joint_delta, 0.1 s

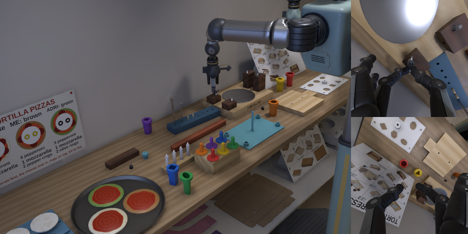R joints 135 56 -130 112 -80 21 9, 476 -352 322, 0 0 -100, -64 77 0, 25, tips 0 -22 144, 23 101 131, 0 21 146, -23 98 133. L joints 90 16 -112 66 -65 8 97, 643 113 112, 6 -6 -100, -70 71 -8, 0, tips 0 10 144, 23 -78 145, 0 -5 146, -23 -78 145. Torso joints 873. Base. Camera -651 1466 949, 68 -56 -47, -67 -74 -8

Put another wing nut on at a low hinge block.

R500500500500500500500501t500500500i500503498m500500500r500505495 L498501500501502498500500t500487494i500500500m500521488r500500500 B500500500
